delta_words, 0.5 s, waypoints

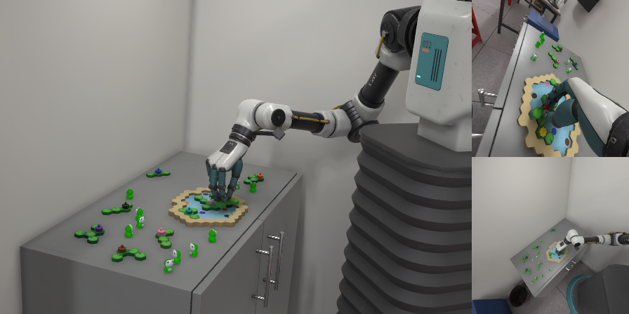R 15 562 1428, 0 100 -1, -67 -1 -74, 10, tips 15 33 124, 24 58 125, 7 58 126, -10 44 56, -22 42 51. Base. Camera 607, 2 31 95, 100 -7 0

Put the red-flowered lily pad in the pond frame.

R down 12 near 1 tipnear 1 ccw 1 close 10t500508498i499496498m499494497r500499500l500500500 B500500500
